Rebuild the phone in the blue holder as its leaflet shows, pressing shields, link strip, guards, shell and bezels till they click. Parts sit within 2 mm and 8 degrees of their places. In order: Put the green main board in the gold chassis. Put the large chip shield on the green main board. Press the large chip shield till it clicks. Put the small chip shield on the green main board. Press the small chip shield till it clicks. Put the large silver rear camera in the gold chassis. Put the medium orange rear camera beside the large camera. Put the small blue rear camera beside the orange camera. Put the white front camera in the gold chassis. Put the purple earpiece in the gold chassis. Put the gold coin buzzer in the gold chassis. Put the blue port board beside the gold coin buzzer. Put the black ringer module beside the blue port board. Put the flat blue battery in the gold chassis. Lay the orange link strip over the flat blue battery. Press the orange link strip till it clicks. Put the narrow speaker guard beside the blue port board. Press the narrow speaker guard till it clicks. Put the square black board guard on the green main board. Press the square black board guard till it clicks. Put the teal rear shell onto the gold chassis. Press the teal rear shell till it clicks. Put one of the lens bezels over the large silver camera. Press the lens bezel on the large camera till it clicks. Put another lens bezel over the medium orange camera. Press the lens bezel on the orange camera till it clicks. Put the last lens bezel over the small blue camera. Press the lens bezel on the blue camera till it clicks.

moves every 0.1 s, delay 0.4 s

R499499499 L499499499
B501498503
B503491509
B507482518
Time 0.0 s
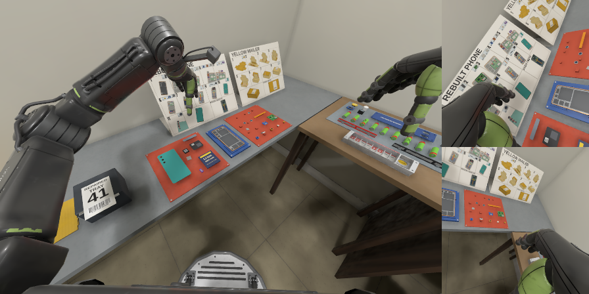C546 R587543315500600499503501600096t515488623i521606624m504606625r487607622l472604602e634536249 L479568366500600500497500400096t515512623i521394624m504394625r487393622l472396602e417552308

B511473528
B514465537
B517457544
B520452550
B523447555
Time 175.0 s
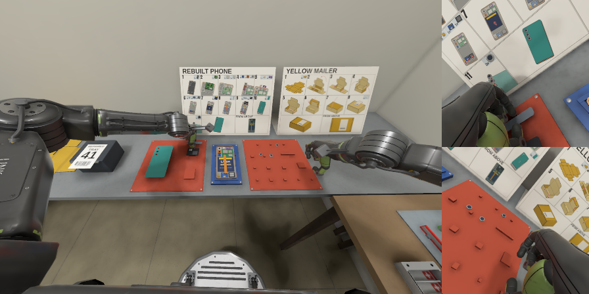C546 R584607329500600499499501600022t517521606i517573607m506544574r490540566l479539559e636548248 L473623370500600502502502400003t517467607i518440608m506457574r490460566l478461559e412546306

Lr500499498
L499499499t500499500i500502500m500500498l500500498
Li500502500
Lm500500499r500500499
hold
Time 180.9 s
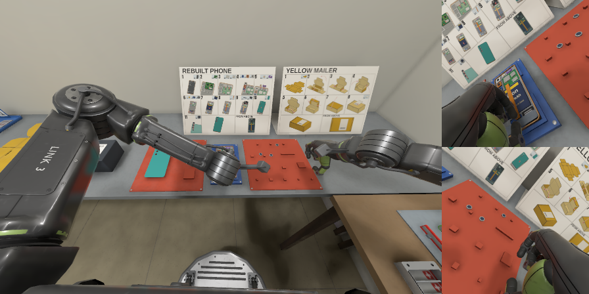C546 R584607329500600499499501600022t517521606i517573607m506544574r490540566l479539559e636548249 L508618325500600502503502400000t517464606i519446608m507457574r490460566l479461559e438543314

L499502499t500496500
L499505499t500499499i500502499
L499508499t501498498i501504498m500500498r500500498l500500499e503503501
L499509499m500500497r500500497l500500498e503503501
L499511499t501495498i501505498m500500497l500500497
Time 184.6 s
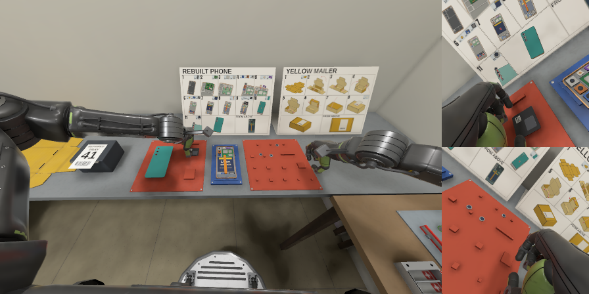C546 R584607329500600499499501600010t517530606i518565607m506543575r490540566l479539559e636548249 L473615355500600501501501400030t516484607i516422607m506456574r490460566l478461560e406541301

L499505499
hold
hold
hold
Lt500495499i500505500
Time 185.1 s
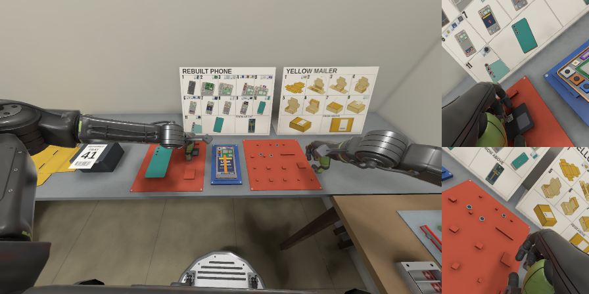C546 R584607329500600499499501600010t517530606i518565607m506543575r490540566l479539559e636548249 L473622356500600502496502400030t516484607i516422607m506456574r490460566l478461560e406545302

L500499500500499499500
Li501505500
L500499499500500500500t501496500i501505500
Lt500501500i500501500
Lm500500499r500500499l501500499
Lm500500498r500500498l501500498
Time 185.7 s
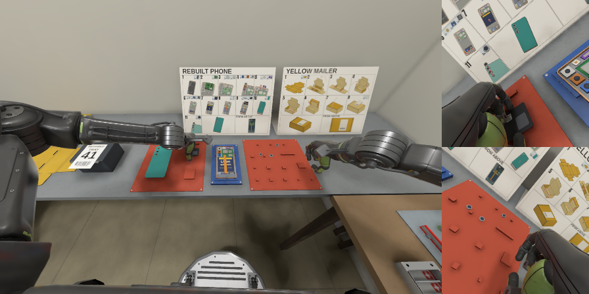C546 R584607329500600499499501600010t517530606i518565607m506543575r490540566l479539559e636548249 L473623356500600502497502400024t516480606i516426607m506456574r490460566l478461560e406545302

Lt500499500i500501500
Lm500500498
hold
L499498499r500499499
L499495500
L501489500i500502499
L512483499e509489504
L526479499500499500500e520487510
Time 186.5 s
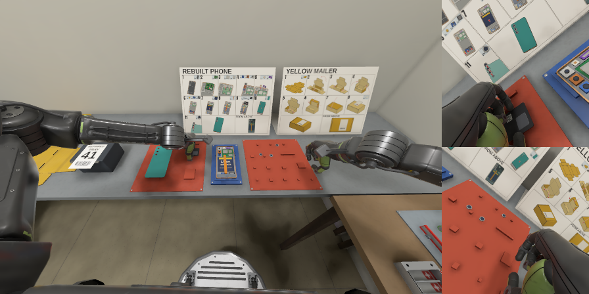C546 R584607329500600499499501600010t517530606i518565607m506543575r490540566l479539559e636548249 L473622356500600502497502400024t516480606i516427608m506456572r490460564l479461558e406545302

L541485500e534491517
L551494501500498500500e546497521
L555499501500498500500e550502520
L554501500e549504516
L544506500500499500500e544509512
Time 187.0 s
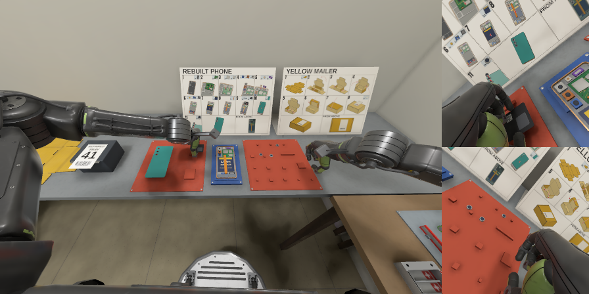C546 R584607329500600499499501600010t517530606i518565607m506543575r490540566l479539559e636548249 L483615356500600502498502400024t516480607i516427608m506456572r490459563l479461558e414541306

L533511499e534511508
L517508499501499499500
hold
hold
hold
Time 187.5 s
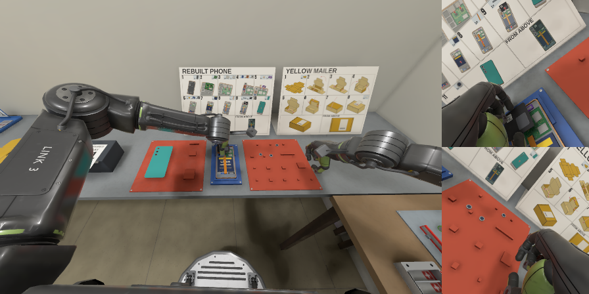C546 R584607329500600499499501600010t517530606i518565607m506543575r490540566l479539559e636548249 L509618357499600501500501400024t516480607i516427608m506456572r490459563l479461558e437544314

L499502500500501498500
L499504500500502497500
L498503499
L498501499500500499500
L499499499500500499500
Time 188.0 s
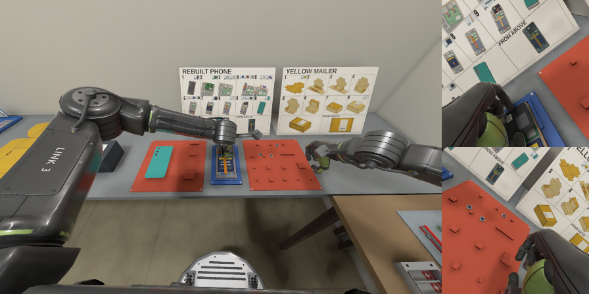C546 R584608329500600499499501600010t517530606i518565607m506543575r490540566l479539559e636548249 L510619357501600502501502400024t516480607i516427608m506456572r490459563l479461558e438545314

hold
hold
hold
L500499500
hold
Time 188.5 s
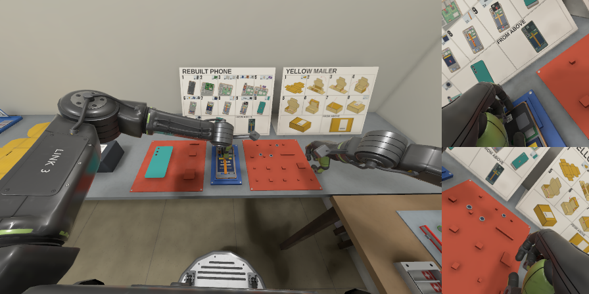C546 R584608329500600499499501600010t517530606i518565607m506543575r490540566l479539559e636548249 L510620357504600502499502400024t516480607i516427608m506456572r490459563l479461558e437546314

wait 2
Li500501500
Li500501500
L499499499t499502500i500498500
Lt499504501i500496500
hold
Lt500501500m500500501r500500501l500500501
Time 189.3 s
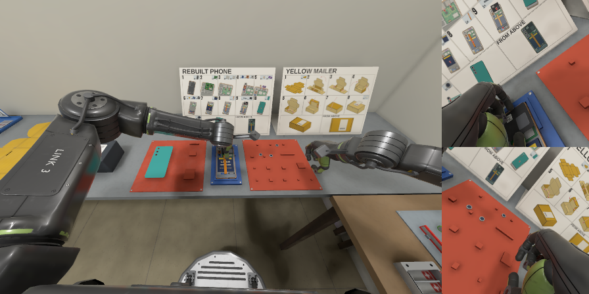C546 R584608329500600499499501600010t517530606i518565607m506543575r490540566l479539559e636548249 L510621357504600502499502400023t516480607i516427608m506456572r490459563l479461558e437546314

Lm500500502r500500502
hold
L499498499m500500502l500500501
L499496499t500501500r500501501
L499493499
L499491499
L499493499
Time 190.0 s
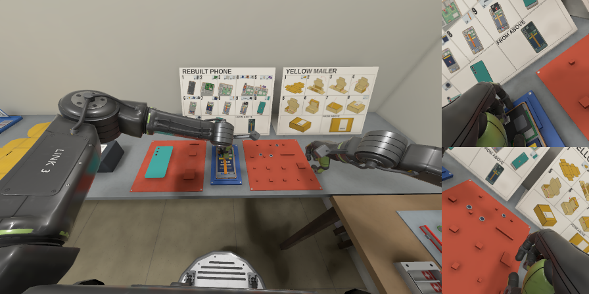C546 R584608329500600499499501600010t517530606i518565607m506543575r490540566l479539559e636548249 L510620357504600502499502400028t516483607i516423608m506456574r490459565l479461559e437546314

L499496499
hold
hold
hold
L498500500t501488500i501512500
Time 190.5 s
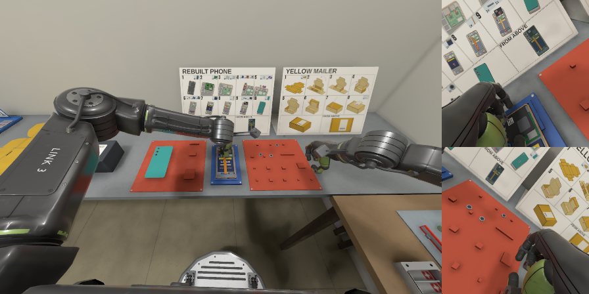C546 R584608329500600499499501600010t517530606i518565607m506543575r490540566l479539559e636548249 L510618357504600502499502400029t516484607i516423608m506456574r491460566l479461559e437545314

L498501500501500501500
L497501500501500502500i501512500
L498501500t501494499
L497501500501500501500
L497502499501500502500t500497500
L498501499t500504499i501503498m500500499
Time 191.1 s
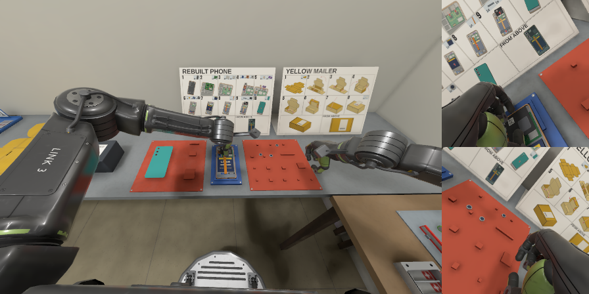C546 R584608329500600499499501600010t517530606i518565607m506543575r490540566l479539559e636548249 L510618357502600503499503400013t517473607i517434608m506456574r491460566l479461559e437545314

L499501499t500501500i500501500m500501500
L499501499t500500499i500502499m500501500
L499501499t501495499i501504499m500500498r499499498l500500498
L499502500t500499500i500501500m500499500r499500500l501500500
L499503500t500499501i499498501l500500501
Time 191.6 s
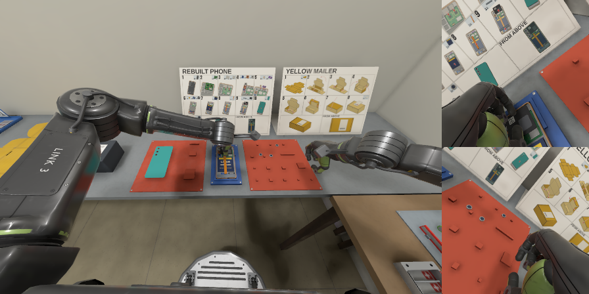C546 R584608329500600499499501600010t517530606i518565607m506543575r490540566l479539559e636548249 L509619357500600503499503400009t517472606i518438607m506457574r491460566l479461559e437545314

L500502499t500500501i499497501r500500501
Lm500500501
L500500499
L501500499
L502500499
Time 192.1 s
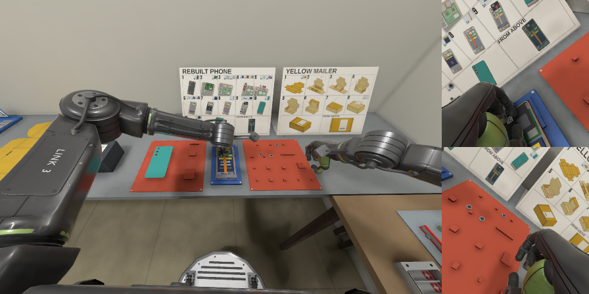C546 R584608329500600499499501600010t517530606i518565607m506543575r490540566l479539559e636548249 L509621357500600503499503400006t517469606i518438608m506456574r490460566l479461560e438546314

L502500498
hold
L500500499500501500500
L500500499
Lt501501501
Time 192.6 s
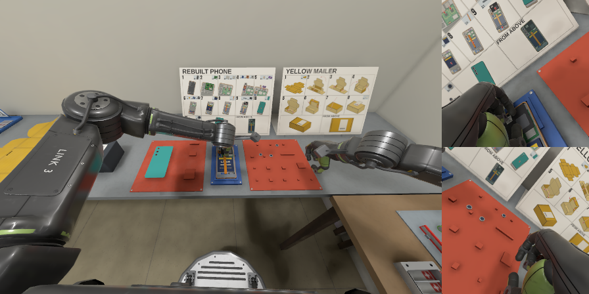C546 R584608329500600499499501600010t517530606i518565607m506543575r490540566l479539559e636548249 L510621357500600503499503400006t517468606i518438608m506456574r490460566l478461560e438546314

L499500499
Le503497500
hold
Li500499501
hold
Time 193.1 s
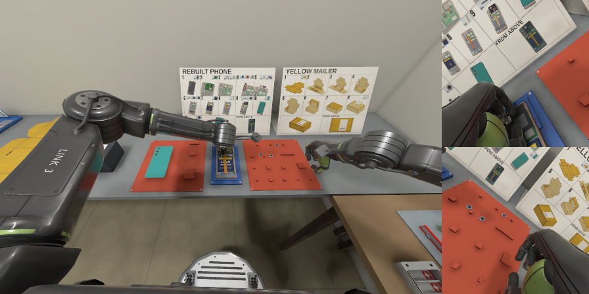C546 R584608329500600499499501600010t517530606i518565607m506543575r490540566l479539559e636548249 L510621357500600503498503400006t517468606i518438607m506456574r490460566l478461560e439546314

Lt500502501
L499501498
L499501497500501500500
L499501497500502500500
Lt500501502
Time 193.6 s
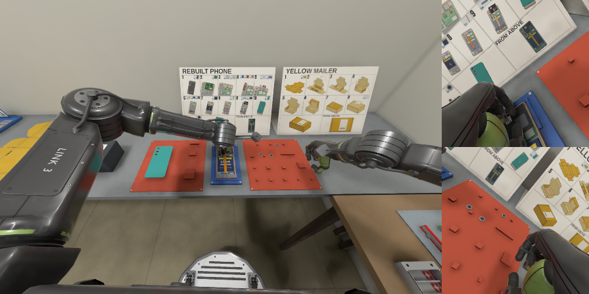C546 R584607329500600499499501600010t517530606i518565607m506543575r490540566l479539559e636548249 L510620357500600503498503400006t518468606i518438608m506456574r490460566l478461560e439545314

L500501498500502500500
hold
L500501498
L500501499
Li499501499
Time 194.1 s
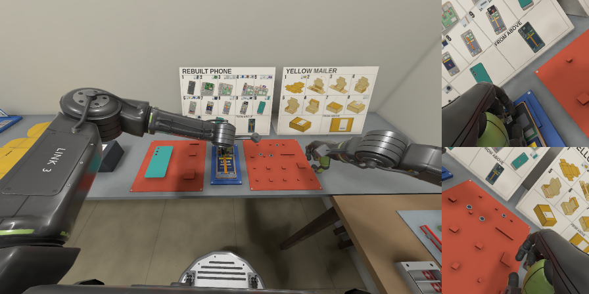C546 R584607329500600499499501600010t517530606i518565607m506543575r490540566l479539559e636548249 L510620357500600504496504400006t518468607i518437608m506456574r490460566l478461560e438545314

hold
Lt501502501
Li500501500
L500502498i500500501
L500505498i500500501
L500509498t501503501i500499500
L499513498
L499516498
L499518498
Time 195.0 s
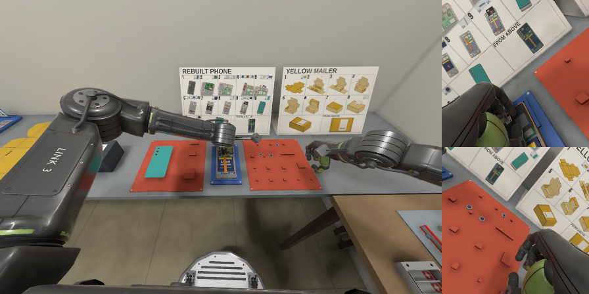C546 R584607329500600499499501600010t517530606i518565607m506543575r490540566l479539559e636548249 L511620357500600504495504400006t517468606i518438608m506456574r490460566l478461560e439545314

L499519498t501498501i500502500m500500499r500500499l501500499
Lt502495500i501505499m500500497r500500497l501500497
Lt502494500i501507499
Lm500500497r500500497l501500497
Lm500500497r500500497l501500497
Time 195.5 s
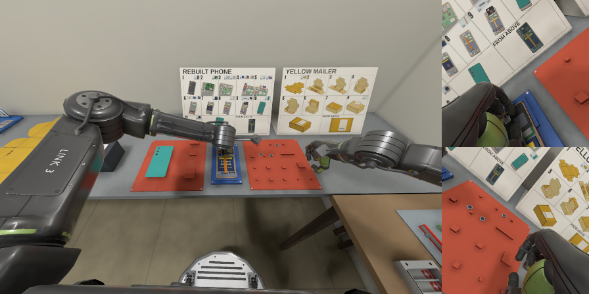C546 R584607329500600500499500600010t517530606i518565607m506543575r490540566l479539559e636548250 L511622358501600505496505400006t517468604i518437606m506456574r490460566l478461560e439547315

Lt501498502m500500497
Lm500500497r500500497l500500498
Lt500501503i500502502m500500497r500499497l500500498
L499513496t500502504i499501503r500500498
L498505496t500507506i499496504m500500502r500500501l500500501
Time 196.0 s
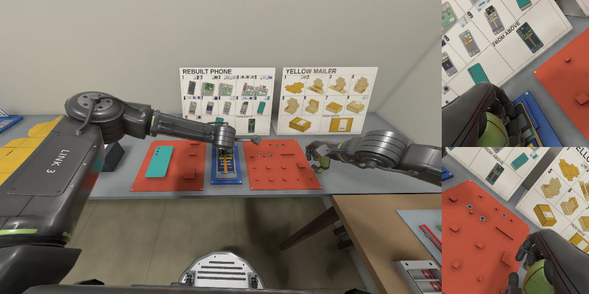C546 R584607329500600500499500600010t517530606i518565607m506543575r490540566l479539559e636548250 L511622358501600505496505400000t518463601i519441603m506456570r490460562l479461555e439547315

L498497496t500511505i498491504m500500502l501501503
L498491497t499514504i498489503m500500507r500500506l500500505e500491499
L494487498500497500500t499513503i498490502l500500504
L484484496500490500500i499496501m500500505
L470486493500481499500t500502500r500500502l500500502
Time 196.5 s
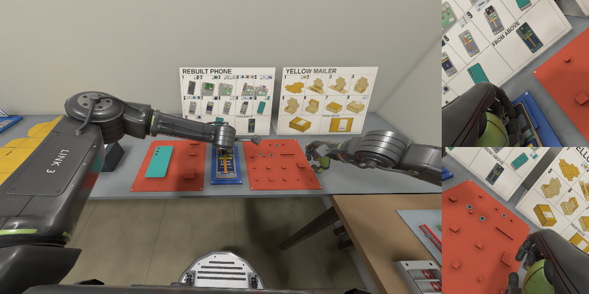C546 R584607329500600499499501600010t517530606i518565607m506543575r490540566l479539559e636548249 L511622357501600504496504400000t518462603i519441605m507456568r490460560l479461554e439546314

L457491492500472499500e483492496
L448496491500466500500e483495496
L445498490499464500500e483500496
L446499490499464500500e480501495
L446498490499464500500e479501494
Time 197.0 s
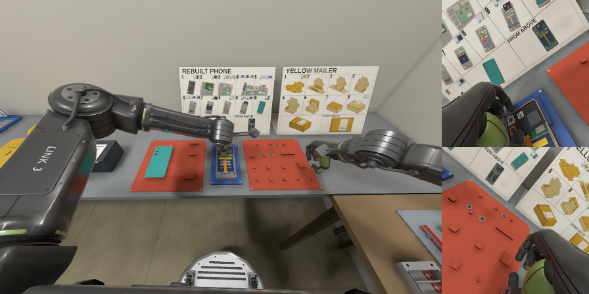C546 R584607329500600500499500600010t517530606i518565607m506543575r490540566l479539559e636548249 L502616355500600504515503401018t517476607i517430608m507457574r490460565l478461559e433542313

L446497490499464500500e478501493
L446496490499464500500e477502492
L445495490499463500500e477503491
L446495491499464500500e475502489
L449495491499467500500e480494489
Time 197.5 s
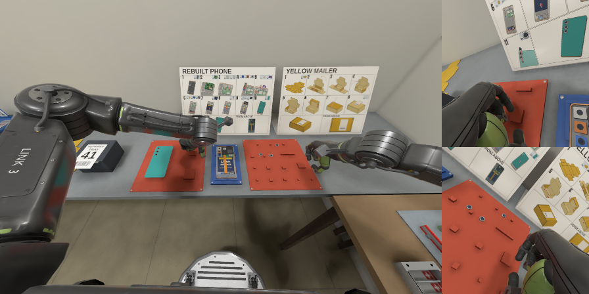C546 R584607329500600499499501600010t517530606i518565607m506543575r490540566l479539559e636548249 L474615350499600502573502431017t517476606i517430608m507457574r490460566l478461560e422542309

L458495492499472500500e485490490
L472497494499481500500
L486498497500491500500
L496499499
hold
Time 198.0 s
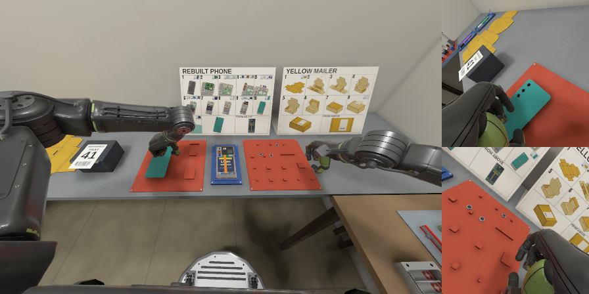C546 R584607329500600499499501600010t517530606i518565607m506543575r490540566l479539559e636548249 L446612345499600500599501489017t517476606i517430608m507457574r490460566l478461560e410540304

hold
hold
hold
Lt500501503i500498504m500500502
Lt501509512i500488514m499497518
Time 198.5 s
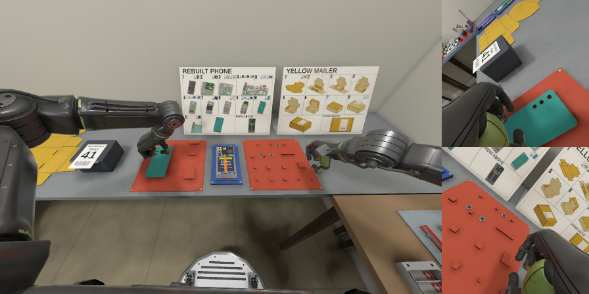C546 R584607329500600499499501600010t517530606i518565607m506543575r490540566l479539559e636548249 L441612344499600500600501501017t517476606i517430608m507457574r490460566l478461560e408540303

Lt500522517i502475517m498482538
Lt500531513i506469511m499450546
Lt498527505i505481503m501446533
Li505491499m502458512
Lt498507499i503496499m501478501
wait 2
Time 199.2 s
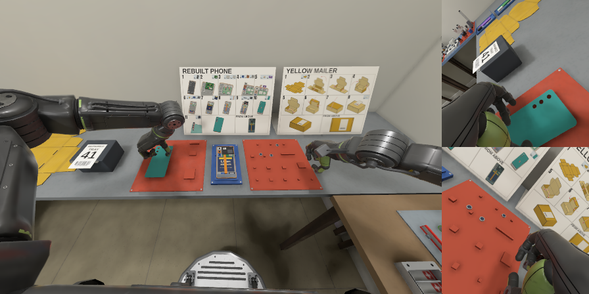C546 R584607329500600499499501600010t517530606i518565607m506543575r490540566l479539559e636548249 L441612344499600500600501501073t517501624i520400626m504427621r490460566l478461560e409540303

hold
L499504499t500493502i500503501m500503500
L499509499t500490502i500505502m500505500
L500510499t500491501
L500508499500499500500i500505500m500504500
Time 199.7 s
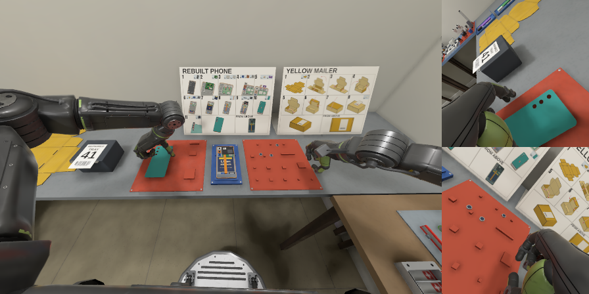C546 R584607329500600499499501600010t517530606i518565607m506543575r490540566l479539559e636548249 L441612344499600500600501501096t515513623i524394624m506394626r490460566l478461560e409540303

L499506499i500502500m500504500
L499505499i500500499m500504500
L499504499i500497498m500503500
L500503499i500496498
L500502499t500499500i500493498m501500500
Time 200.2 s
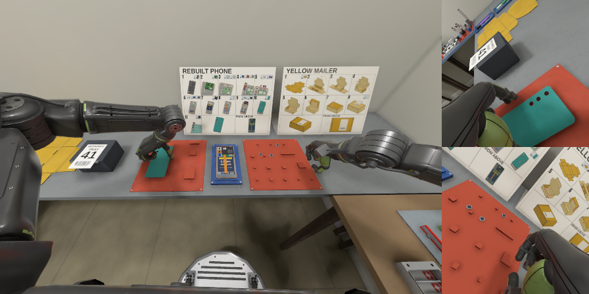C546 R584607329500600499499501600010t517530606i518565607m506543575r490540566l479539559e636548249 L441616344499600500600501502086t515502624i524402627m506400626r490460566l478461560e409543303

L499502499t500494501i500494499m500502500l500500499
L499502500t500500501i500496498m500501500l501500500
L499502500t500501500i500499499
L500502499i500502500
L500502499t500499500i501500500m500501500
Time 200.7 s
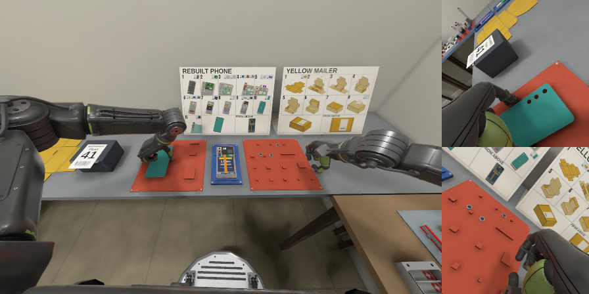C546 R584607329500600499499501600010t517530606i518565607m506543575r490540566l479539559e636548249 L441618344499600500600501502084t515502624i523403627m506403625r490460566l478461560e409544304

Lt500491501i500504501m500505500r500499498l500499498
L499502499t501484501i500506501m500508500r500500497l500500497
R499499500 Lt501486501
Lt501491501m500503500r500500497l501500497
Lt500498500i500499499r500500497
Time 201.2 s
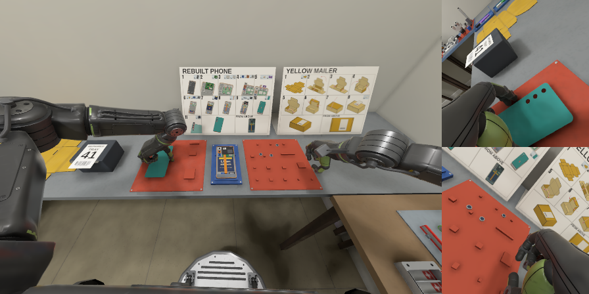C546 R584607329500600500499500600010t517530606i518565607m506543575r490540566l479539559e636548249 L441619344499600500600501502084t515502625i524401626m506404625r490460566l479461560e410544304

Lt500494500i500501500m500504500l501499498
Lt500492500r500500497l500500498
Lt500491500i500502500m500505500l500500498
Lr500499497l500500498
Lt500491500i500502500l500499498
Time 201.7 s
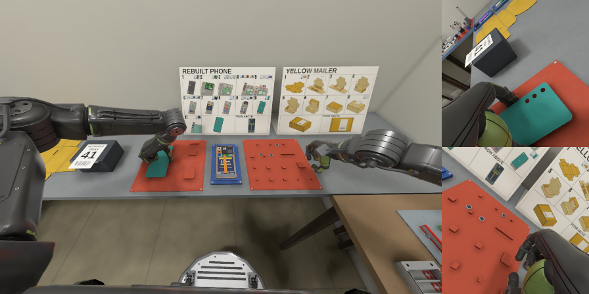C546 R584607329500600499499501600010t517530606i518565607m506543575r490540566l479539559e636548249 L441619344500600500600500502074t515497625i523407626m506408625r491460561l479461555e409544304

Lm500506500r499499498
L499502498
L499499498m500505500r499499499l500499499
L499495498t500492500i500501500
L499488499t500493500r500498499
L501482499t500494500
L513481498e510489504
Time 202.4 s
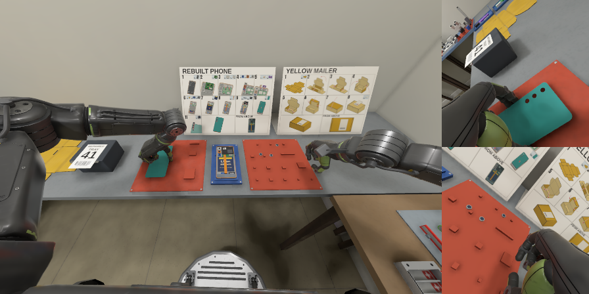C546 R584607329500600499499501600010t517530606i518565607m506543575r490540566l479539559e636548249 L441619344499600500600501502072t515496625i523408626m506409625r490459557l479459552e409544304

L528484498e524484510
L545489499500501500500r500500501e538484515
L556494499i500501500l500500501e551484517
L561497498t499494500e556491516
L561498497e553505514
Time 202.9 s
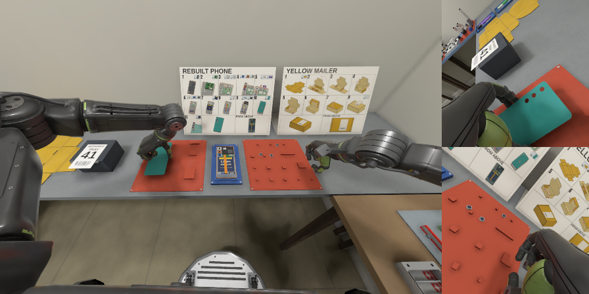C546 R584607329500600500499500600010t517530606i518565607m506543575r490540566l479539559e636548249 L445613344499600500600501502072t515496625i523408626m506409625r490457556l478459551e414539305

L560499497e551512511
L560500498500501499500e553512507
L560501498e555510502
L559502498e553522500
L549506498e542530498
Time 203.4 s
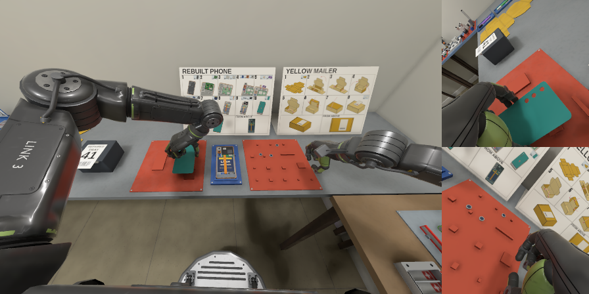C546 R584607329500600499499501600010t517530606i518565607m506543575r490540566l479539559e636548249 L476610343499600500600501501072t515496625i523408626m506409625r490457557l478459552e441538313

L535510498e533530497
L517507499e516518497
L504502499
hold
hold
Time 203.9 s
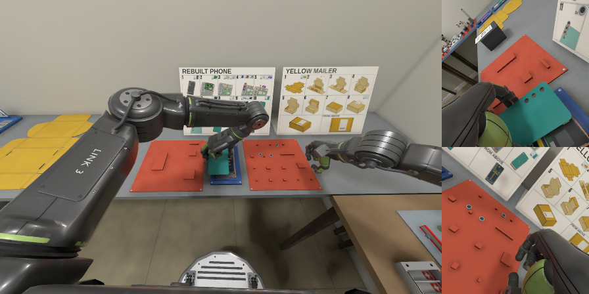C546 R584607329500600499499501600010t517530606i518565607m506543575r490540566l479539559e635548249 L505613343499600500600501500072t514496624i523408626m506409625r490457557l478459552e465549313

L499502500498501500500
Re501500499 L499505500496500499500e503510500
L499506500497500499500e502511500
L499505500e503508500
hold
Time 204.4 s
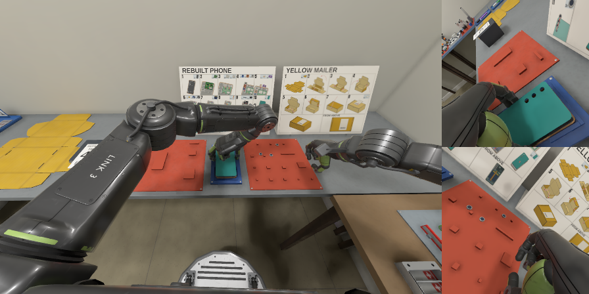C546 R584607329500600500499500600010t517530606i518565607m506543575r490540566l479539559e636547249 L508613343499600500600501500072t514496624i523408626m506409625r490457557l478459552e467551313

hold
L499499499
hold
Lt501496500m500504500
Lt500499500i500501500m500501500
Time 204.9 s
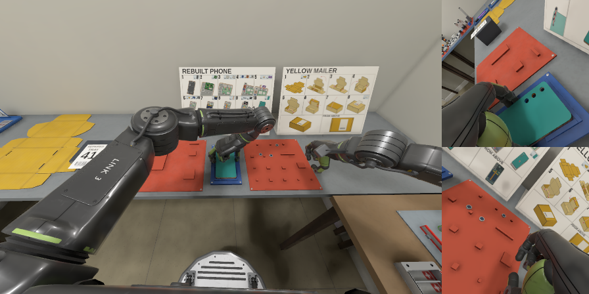C546 R584607329500600499499501600010t517530606i518565607m506543575r490540566l479539559e636548249 L508617343500600496600500500072t514496624i523408626m506409625r490457557l478459552e467555313

Lt500501500i500499500m500499500
Lt500503500i500496500m500497500
Lt500503500i500495500m500496500
Li500498500
Lt500504500i500502500r500502503l501502502
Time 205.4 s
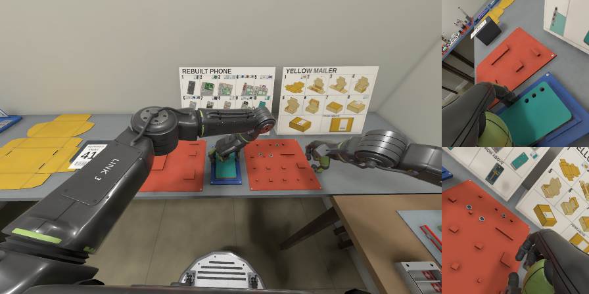C546 R584607329500600499499501600010t517530606i518565607m506543575r490540566l479539559e636548249 L508617343500600496600500500074t515497624i523408626m506408625r490457557l478459552e467555313

Li500502500m500499500r500503504l500501503
Li500500499r500502507l501503504
L499497499l500501505
L499494499
L499490499i500499500r500500502l500499503
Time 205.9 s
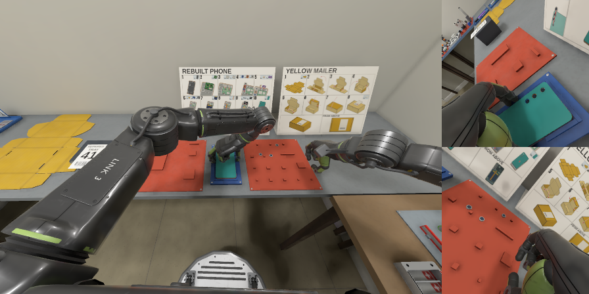C546 R584607329500600499499501600010t517530606i518565607m506543575r490540566l479539559e636548249 L508617343500600496600500500082t515502624i523405626m506404625r490459559l478460554e467555313

Re500499500 L499488499e503489499
L499491499r500500501l501500501
hold
hold
hold
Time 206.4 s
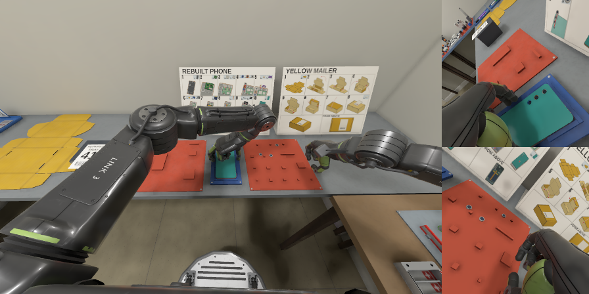C546 R584607329500600499499501600010t517530606i518565607m506543575r490540566l479539559e636548249 L508614343500600496600500500084t515503624i524404625m506404625r490460565l478461559e467552313

Lt500488500i500512500m500512500
L499500498501500500500
Lt500489500i500511500m500512500
L499500499502500500500t500491500m500505500
L498500499t500496500i500505500m500505500
L498500499501500500500t500497500
L499500499501500500500i500501500m500502500
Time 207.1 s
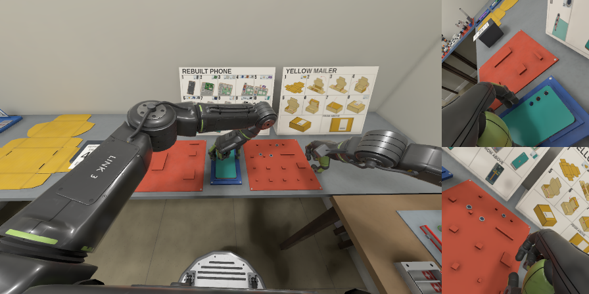C546 R584607329500600499499501600010t517530606i518565607m506543575r490540566l479539559e636548249 L508613343500600497600500500063t515493624i524415625m506414625r490460566l479461559e467551313

L499500498t501494499i500503499m500504499r500499499l500500499
L499500498501500500500t500498500i500502500m500501500r500499500l499500500
Lt500493500i500505500m500504500r500500499l500500499
L499500499t500502500i500499500m500499500r500500501l500500501
L499500499m500499500
